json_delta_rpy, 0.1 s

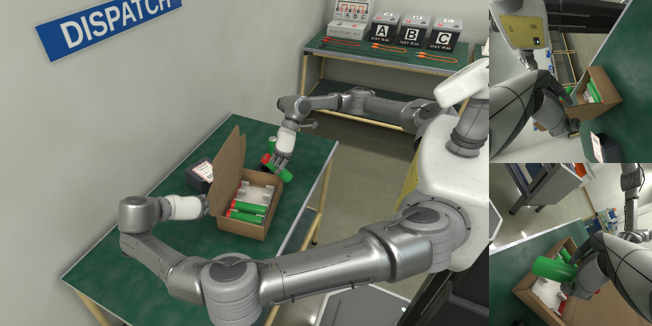R 544 -93 161, 33 11 -94, -29 96 1, 19, tips 15 26 134, 19 75 135, 7 48 68, -11 47 60. L 668 234 211, 33 -71 -62, 90 43 0, 17, tips 15 -28 134, 16 -74 135, 7 -47 80, -11 -43 71. Base. Camera 208 726 939, 38 -66 -65, -88 -48 -3

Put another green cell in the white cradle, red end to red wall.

{"right": {"position": {"x": 1.2, "y": 6.1, "z": -12.2}, "rotation": {"roll": -0.5, "pitch": 1.1, "yaw": -1.5}, "grip": 0.04}, "left": {"position": {"x": -0.1, "y": 0.5, "z": -0.1}}}
